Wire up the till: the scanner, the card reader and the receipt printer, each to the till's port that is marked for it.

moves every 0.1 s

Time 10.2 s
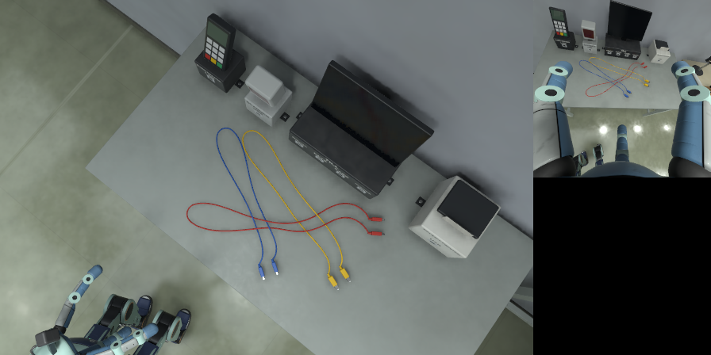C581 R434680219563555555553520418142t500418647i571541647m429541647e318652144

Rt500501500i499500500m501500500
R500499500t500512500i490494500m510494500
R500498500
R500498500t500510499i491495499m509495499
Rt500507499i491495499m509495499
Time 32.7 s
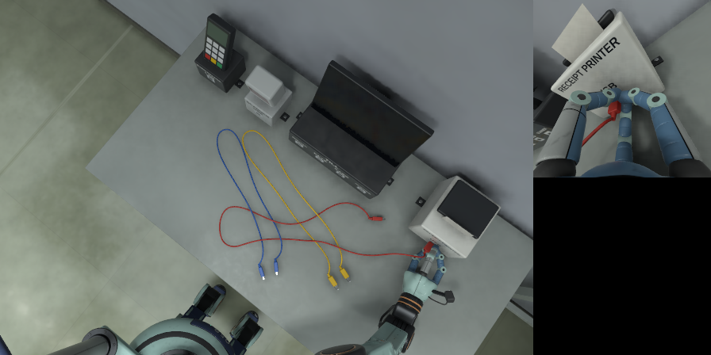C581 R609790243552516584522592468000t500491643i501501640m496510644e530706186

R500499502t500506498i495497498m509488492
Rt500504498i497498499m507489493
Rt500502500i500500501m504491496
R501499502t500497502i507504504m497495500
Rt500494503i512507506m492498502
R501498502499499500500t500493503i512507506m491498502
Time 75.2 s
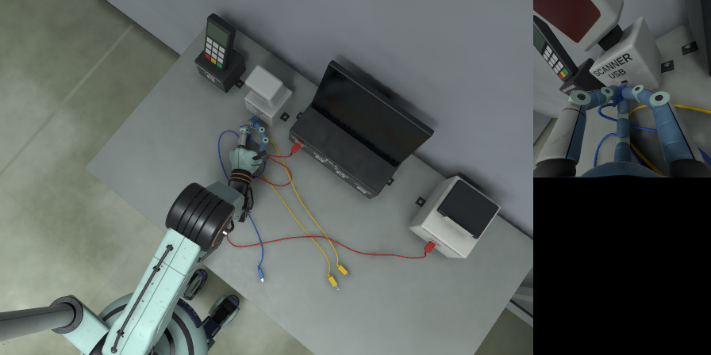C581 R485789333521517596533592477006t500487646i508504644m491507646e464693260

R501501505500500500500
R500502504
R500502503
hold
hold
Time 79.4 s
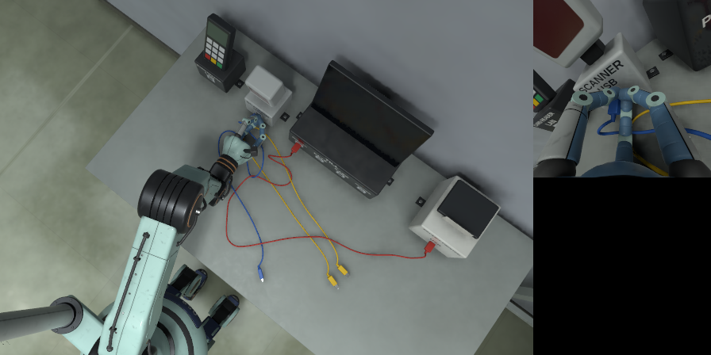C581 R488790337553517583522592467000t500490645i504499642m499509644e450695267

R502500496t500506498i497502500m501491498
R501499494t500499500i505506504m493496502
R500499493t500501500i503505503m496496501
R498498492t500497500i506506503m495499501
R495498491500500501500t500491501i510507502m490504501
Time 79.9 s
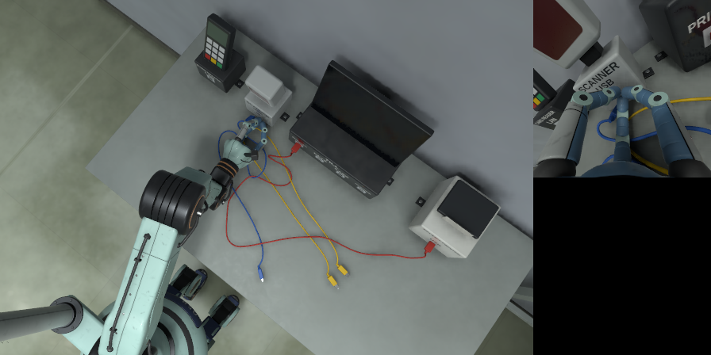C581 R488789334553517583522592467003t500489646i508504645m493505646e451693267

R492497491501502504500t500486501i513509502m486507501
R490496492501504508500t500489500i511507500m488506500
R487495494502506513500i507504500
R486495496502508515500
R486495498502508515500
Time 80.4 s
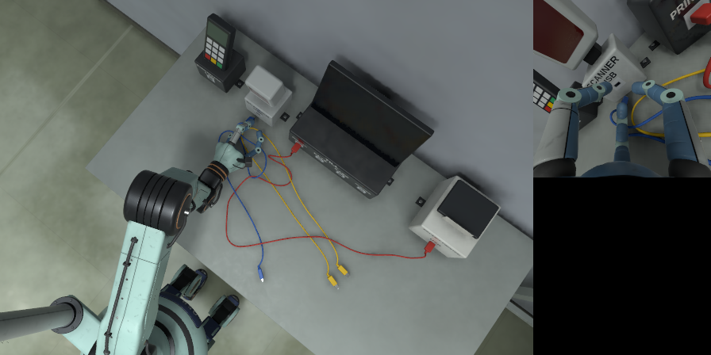C581 R482787330557524579503595469033t500475646i521512646m479512646e445687266

R485496498502508515500
R486496500502507513500
R492497501500504507500
R497499501
hold
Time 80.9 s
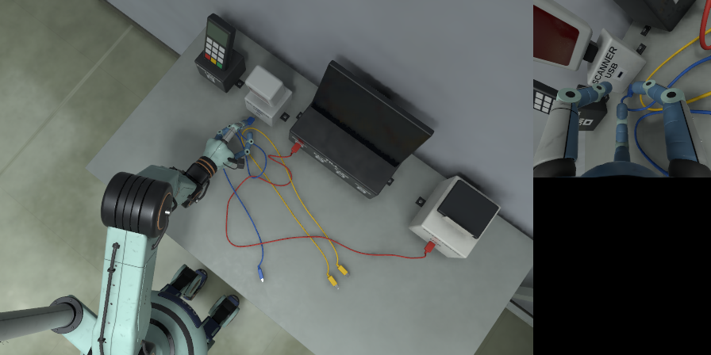C581 R477786330559533574483594472034t500475646i522512646m478512646e439681264

hold
R496491496498499498500t500499500i501501500m499501500
R493483492495498495500
R493485493489495489500
R495491495483492485500
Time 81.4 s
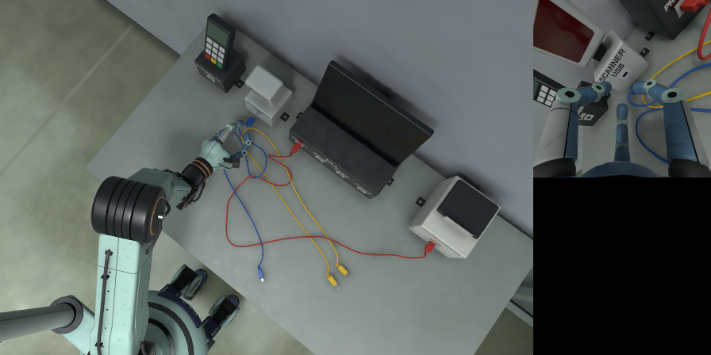C581 R474781327559534573492592463036t500474646i523513646m478513646e437675261

R497494497481491483500
R497495497481491482500
R496496498481490483500
R496496498481490483500
R496497498482490483500
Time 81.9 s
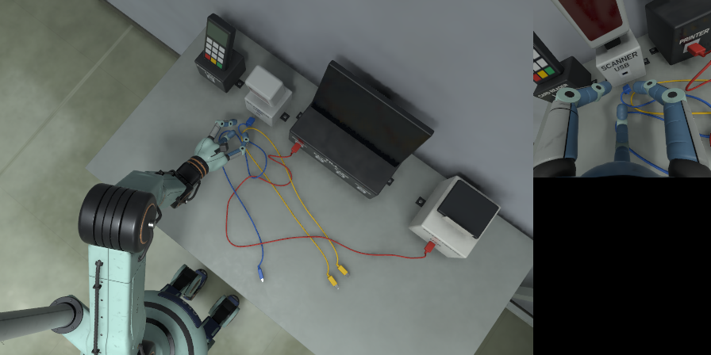C581 R473778326558541570529570434036t500474646i523513646m477513646e434669258

R496497498482489484500
R496498498481489484500
R495499498481488484500
R495499498482488485500
R496500498482488485500
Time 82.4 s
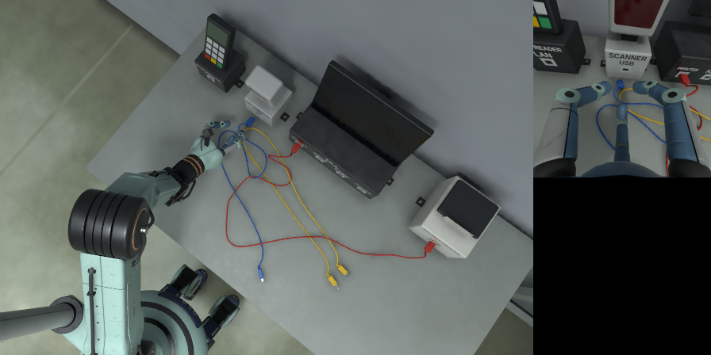C581 R470778325557548567560530426036t500474646i523513646m477513646e433665255

R496502499481487484500
R496503501481487484500
R498504502481487485500
R501505503482486486500
R502505503482485486500
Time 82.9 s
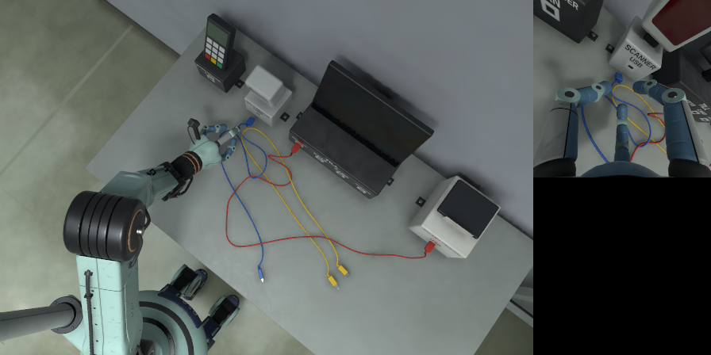C581 R469779325556554563578489439036t500474646i523513646m477513646e432665254

R503506504483486486500
R504508506486489489500
R506509506490492493500
R504506504495495496500
hold
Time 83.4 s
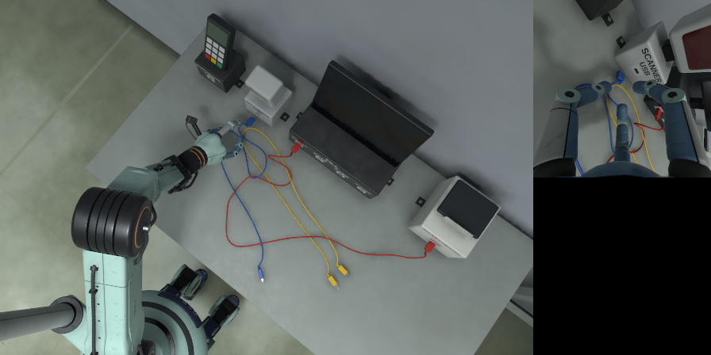C581 R471784327555559560584460462036t500474646i523513646m477513646e433667256

R500500500
hold
R501500500500500501500
R502500500501497507500
R504500499502494514500
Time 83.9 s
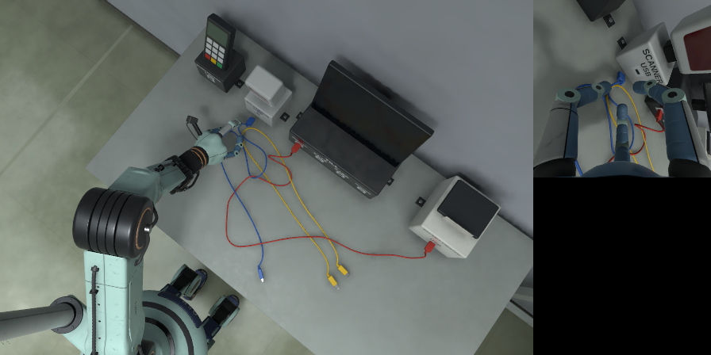C581 R471784328551560561586464464036t500474646i523513646m477513646e435666255

R504499499501493516500
R504500499499493516500
R503499499497494514500
R503500499496494512500
R503499500494494509500
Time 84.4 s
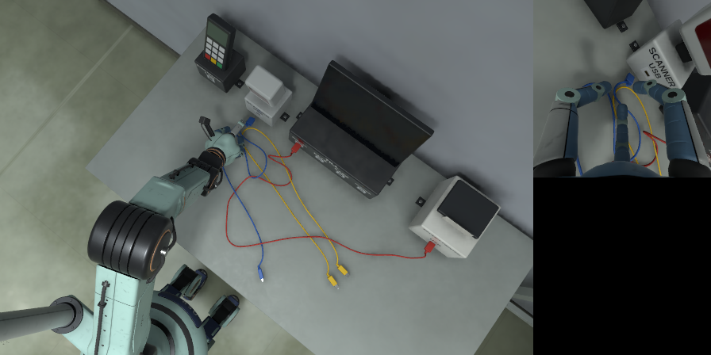C581 R472784327528571565596486474036t500474646i523513646m477513646e443662248

R504499500492494506500
R503500500491495503500
R503500500490496501500
R503499500490496498500
R501500500491496497500
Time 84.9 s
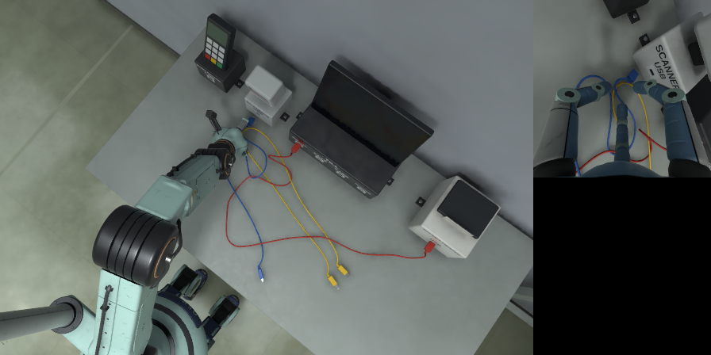C581 R474784327517582554598490485036t500474646i523513646m477513646e445661247

R500500500491497495500
R501500500490498492500
R502499501492499490500
R503499501496499493500
R501499501
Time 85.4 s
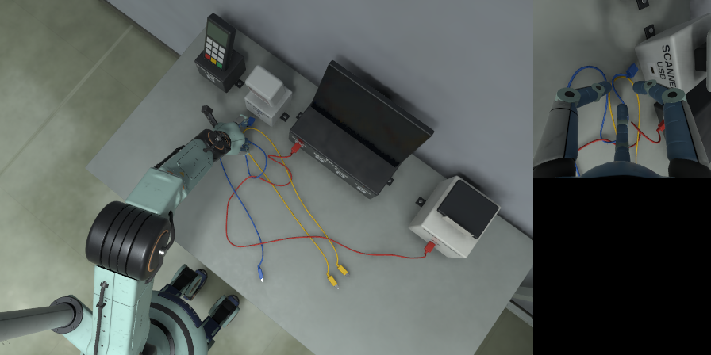C581 R474784327524588541597477492036t500474646i523513646m477513646e442662248

hold
hold
R501500503502500502500t500501500i499499500
R503500506504500504500t500506498i493496497m507496497
R504500506505499504500t500502500i498499500m502499500
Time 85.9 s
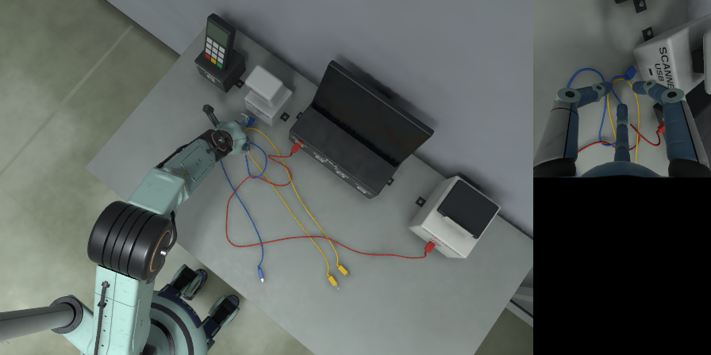C581 R475784328523587543597478492035t500474646i522513646m478513646e443662248

R503500505506499504500t500505498i493496497m507496497
R501500505506499503500t500498501i502501501m497501501
R502500505506499501500m498501501
R502500505505500499500i504502502
R502500504505501497500e500501501
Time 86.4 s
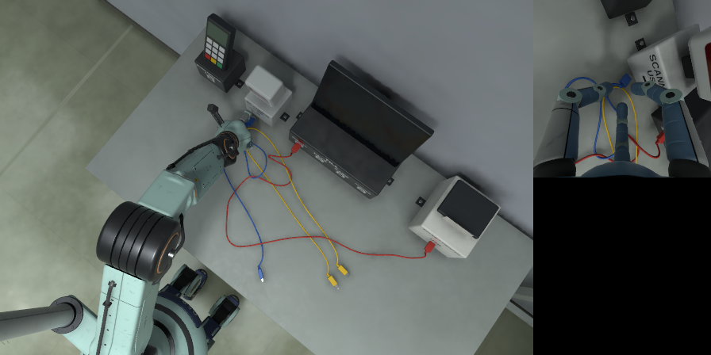C581 R477784332518583552598484492031t500476646i520512646m480512646e446664248

R499500502506501495500
R506499507506501493500
R507518503502502493500
R502502504502502492500
R500498504502502492500
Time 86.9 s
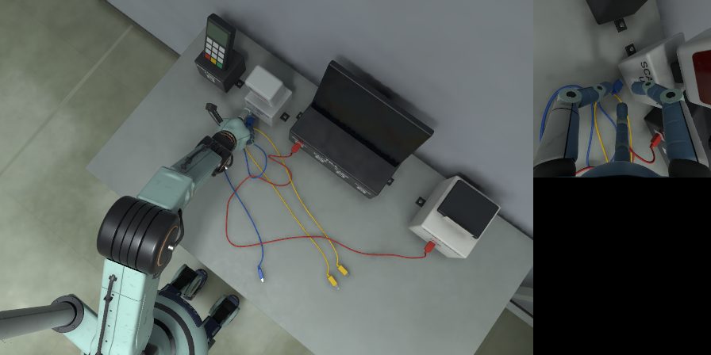C581 R478784334526577558596476489032t500476646i521512647m480512646e444664250

R503501506500502492500
R504507506499501494500
R503514504
R503517504
R503518504
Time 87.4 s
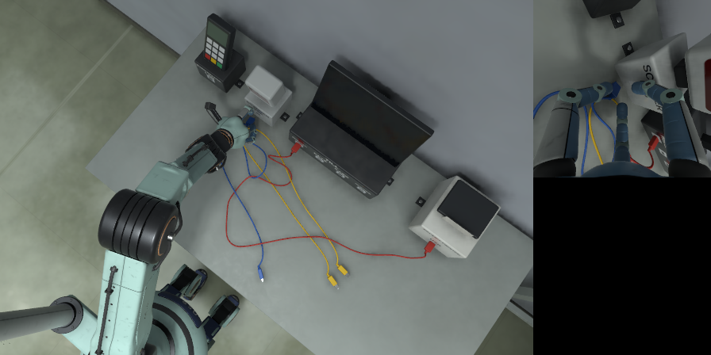C581 R480788337535574557593466487032t500476646i521512647m480512646e444669255

R503516503
R502511502
R501506501
hold
hold
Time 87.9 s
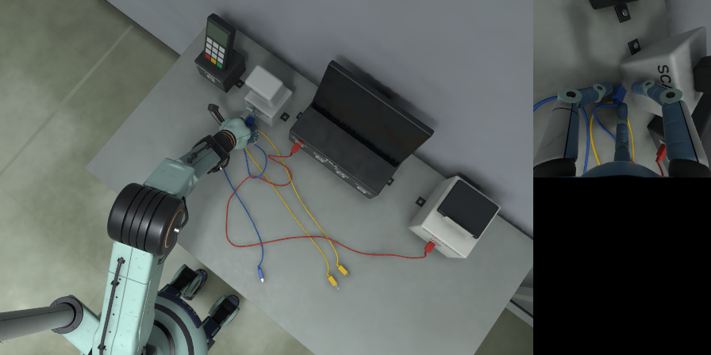C581 R481793338535574557593466487032t500476646i521512646m480512646e445673258

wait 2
R501500500t500506500i495497500m504498501
Rt500512500i490494500m509495501
Rt500512500i490494500m510494500
Rt500502499i496498498m504498498
Rt500503497i496498496m507495495
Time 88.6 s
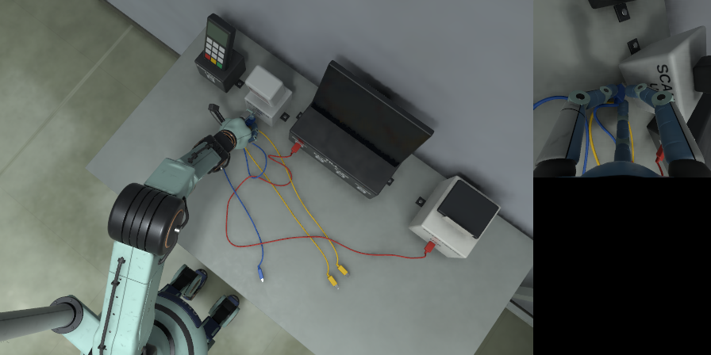C581 R481793338535574557593466487016t500483647i512507646m485510647e445673257

Rt500506495i493496495m510492493
Rt500508496m508492495
Rt500508497
Rm507491495
hold
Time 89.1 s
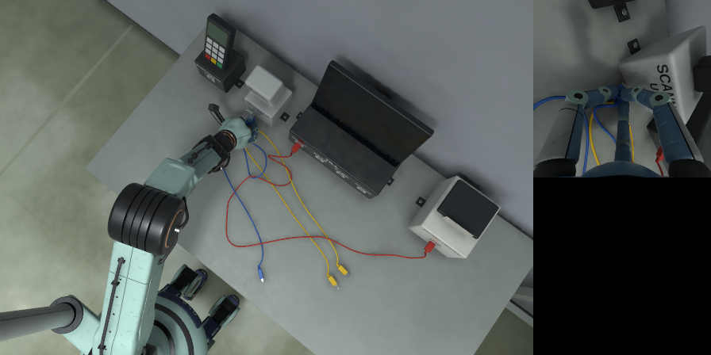C581 R481793338535574557593466487010t500484646i505503642m487510646e445673257

hold
hold
Rm506490496
hold
hold
hold
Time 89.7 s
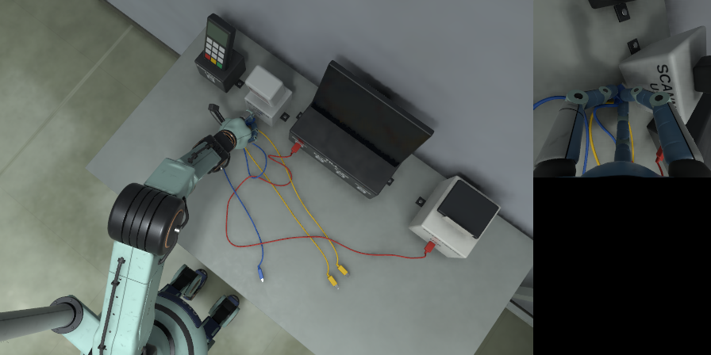C581 R481793338535574557593466487010t500484646i505503642m486510646e445673257

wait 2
R500499500
R499497499
R498495498m507489495
R497493496
R495492494
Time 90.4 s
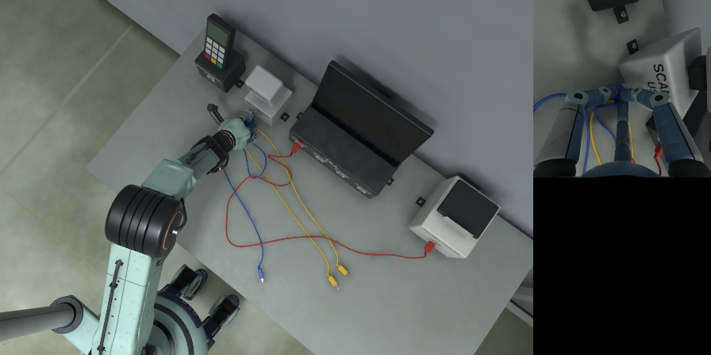C581 R480791337535574557593466487010t500484646i505503642m486509646e445672256

R494489493
R494488493
R495489493
R495491494
R497494497
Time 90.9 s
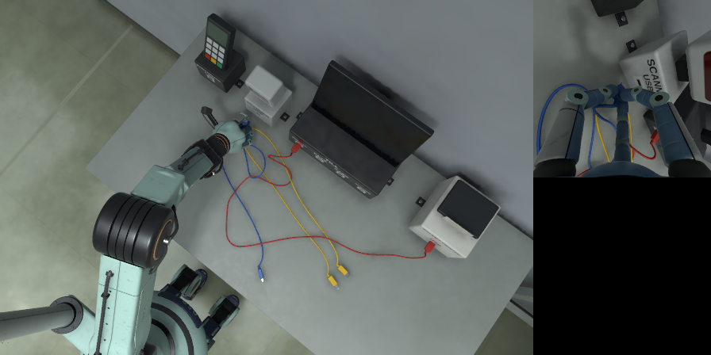C581 R477785333535574557593466487010t500484646i505503642m486509646e442666252

hold
hold
hold
R506498492505502496500t501508496m506489495
R511495485510504492500
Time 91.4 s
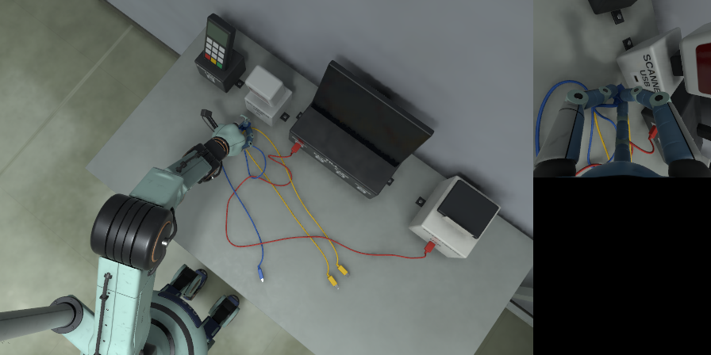C581 R479784331539570560591463483010t500484646i505503641m485509646e442665252

R512493483514505490500
R511494484515505490500
R511495485516505489500i499500500m512494495
R511495485516505489500
R512495484515505490500
